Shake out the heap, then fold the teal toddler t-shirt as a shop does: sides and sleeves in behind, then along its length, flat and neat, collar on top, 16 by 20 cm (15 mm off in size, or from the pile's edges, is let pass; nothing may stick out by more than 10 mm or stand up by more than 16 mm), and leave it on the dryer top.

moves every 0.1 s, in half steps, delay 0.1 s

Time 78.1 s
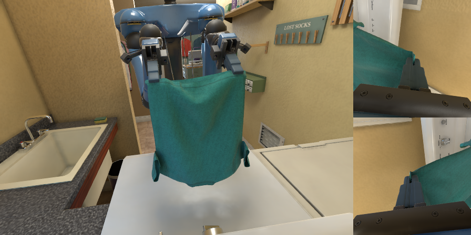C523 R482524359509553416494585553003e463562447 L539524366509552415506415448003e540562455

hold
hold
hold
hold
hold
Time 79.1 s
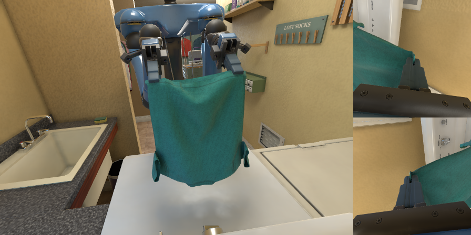C523 R482524359509553416494585553003e463562447 L539524366509552415506415448003e540562455

R501504483 L503504484
R503506474 L503506474
R502508468 L503508467
R502510466 L505510465
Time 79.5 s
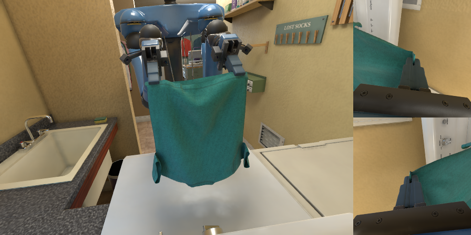C523 R482525356509553416494585553003e463561446 L540525362509553415506415448003e540561454

R503512467 L506510467
R505512468 L505510468
R504510470 L504510470
R504510470 L505512471
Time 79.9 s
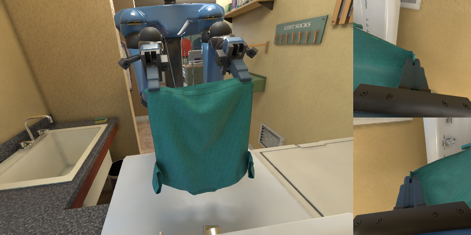C523 R483528348509553416494585553003e462560444 L541527354509553416506415448003e541559453

R502512468 L507514469
R502516468502500501500 L505514468
R504516470 L504516470503500500500
R503516471 L503516471
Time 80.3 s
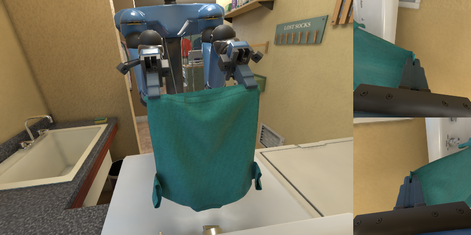C523 R484531341509553416494585553003e462558442 L542530347509553415506415448003e542558451

R503516471 L503516471
R503516471501500498500 L504518473
R501518473 L504518473
R502516478 L505514478502500501500
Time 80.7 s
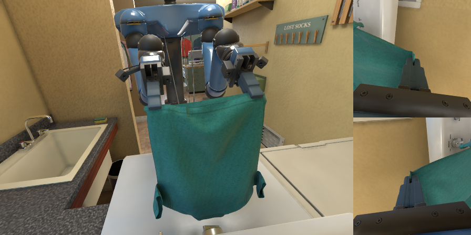C523 R484534334509554416494584554003e462556440 L543534341510554416506416447003e543556449

R503512487 L503510487
R501516498502500501500 L501516498
R500526510 L500528510
R498538522502500501500 L498538522503500500500
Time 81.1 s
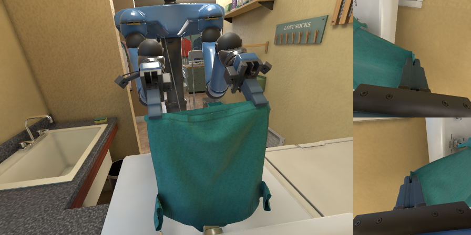C523 R485538331509555417494584554003e461556440 L543538337509554417506416446003e543556449

R496544530503500500500 L495544529
R496542537503500500500 L494542536503500500500
R495538542 L495540542
R494536546502500501500 L494534546503500500500
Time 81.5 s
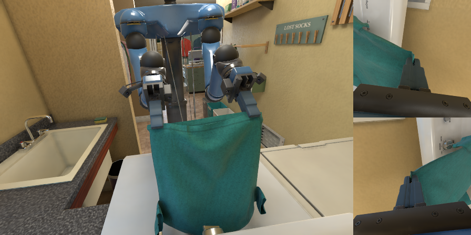C523 R484547337509556418494583556003e460563446 L542547343509556417506417445003e543562455

R493534551 L493532551
R493532551503500500500 L493534551
R493534551 L494536549502500501500
R494536549503500500500 L495536547
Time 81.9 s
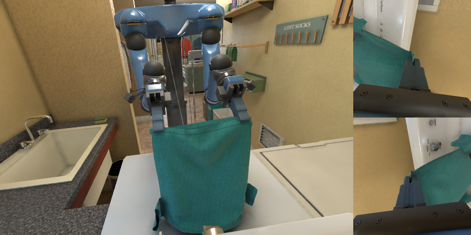C523 R483555347509557418494582556003e458570456 L541555353509556418506417444003e543570465

R495536545 L494536546503500500500
R495538545502500501500 L495538545
R495536542 L495536542503500500500
R497520526502500501500 L497522526
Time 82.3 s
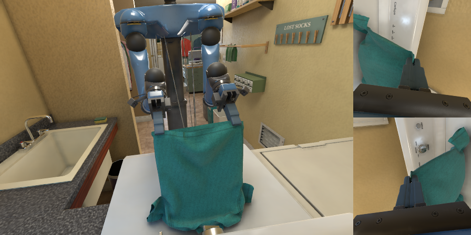C523 R482563358509558419494582557003e455576466 L540563364509557419506418443003e544576476

L498506509
R500502500
hold
hold
